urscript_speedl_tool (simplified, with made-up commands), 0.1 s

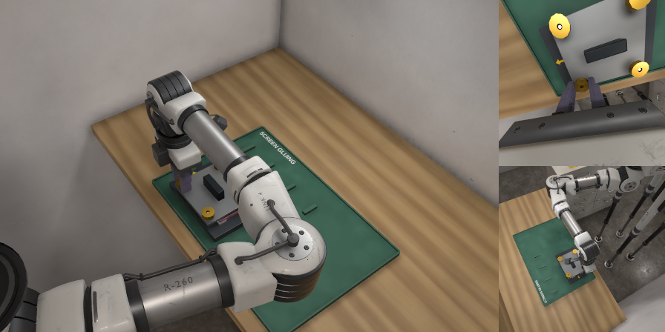R -132 766 675, 0 100 0, 52 0 -85, 25. Base. Camera 819, 0 73 68, 100 -1 0

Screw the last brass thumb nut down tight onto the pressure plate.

speedl(in_tool([0.001, 0.000, 0.000, -0.02, -0.05, 2.08]), a=5)
rq_move(212)
set_base([0.000, 0.000, 0.00])
